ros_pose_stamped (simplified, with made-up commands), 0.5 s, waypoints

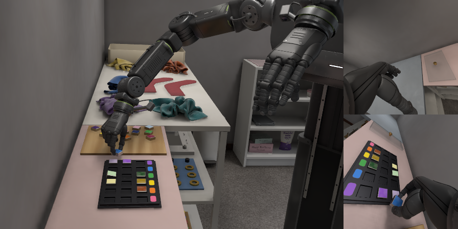R 396 -446 43, 0 0 -100, 92 39 0, 13, tips 13 21 104, 13 55 105, 6 38 53, -8 35 47, -18 35 43. L 464 121 360, 0 0 -100, -100 0 0, 81, tips 13 10 103, 18 -89 104, 3 -90 105, -11 -90 102, -24 -88 86. Base. Camera 967 425 519, -64 -70 -32, -75 66 5
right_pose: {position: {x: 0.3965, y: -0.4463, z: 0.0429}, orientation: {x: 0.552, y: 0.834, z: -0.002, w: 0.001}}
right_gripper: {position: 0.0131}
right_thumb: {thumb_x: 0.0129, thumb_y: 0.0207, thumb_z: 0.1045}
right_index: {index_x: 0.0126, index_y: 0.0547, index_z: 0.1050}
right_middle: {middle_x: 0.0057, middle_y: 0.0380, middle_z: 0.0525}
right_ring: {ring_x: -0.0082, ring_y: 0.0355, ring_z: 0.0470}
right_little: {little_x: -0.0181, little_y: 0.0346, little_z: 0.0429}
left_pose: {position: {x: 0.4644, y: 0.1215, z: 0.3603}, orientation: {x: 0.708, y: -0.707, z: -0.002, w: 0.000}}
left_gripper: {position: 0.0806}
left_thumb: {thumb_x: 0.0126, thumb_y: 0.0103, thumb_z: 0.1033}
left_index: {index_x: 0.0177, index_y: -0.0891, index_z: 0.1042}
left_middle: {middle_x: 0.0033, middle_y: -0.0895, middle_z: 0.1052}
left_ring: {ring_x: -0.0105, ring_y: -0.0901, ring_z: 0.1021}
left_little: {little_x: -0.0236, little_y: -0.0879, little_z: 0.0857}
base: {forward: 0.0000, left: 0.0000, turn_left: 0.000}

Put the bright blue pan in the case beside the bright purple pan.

right_pose: {position: {x: 0.4079, y: -0.3869, z: 0.0435}, orientation: {x: 0.363, y: 0.932, z: -0.001, w: -0.001}}
right_gripper: {position: 0.0000}
right_thumb: {thumb_x: 0.0130, thumb_y: 0.0295, thumb_z: 0.1025}
right_index: {index_x: 0.0140, index_y: 0.0454, index_z: 0.1024}
right_middle: {middle_x: 0.0057, middle_y: 0.0375, middle_z: 0.0532}
right_ring: {ring_x: -0.0083, ring_y: 0.0353, ring_z: 0.0472}
right_little: {little_x: -0.0175, little_y: 0.0338, little_z: 0.0437}
left_pose: {position: {x: 0.4647, y: 0.1214, z: 0.3602}, orientation: {x: 0.708, y: -0.707, z: -0.002, w: 0.000}}
base: {forward: -0.0001, left: 0.0001, turn_left: 0.000}
